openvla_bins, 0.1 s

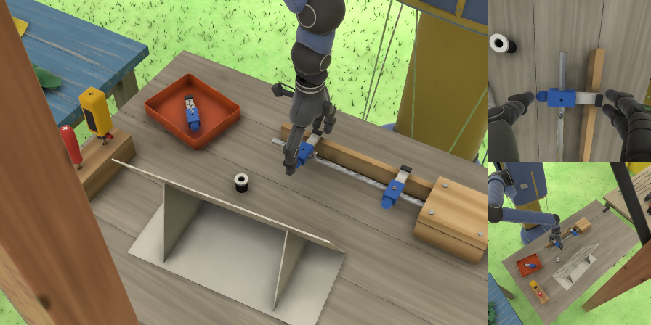R 144 -40 1302, 6 63 77, 54 -67 51, 125, tips 0 -75 177, 15 73 178, -15 73 178. Camera 1043, -4 -65 -76

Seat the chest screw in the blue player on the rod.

128 123 123 128 128 128 211 128 128 128 128 128 128 128 128 128
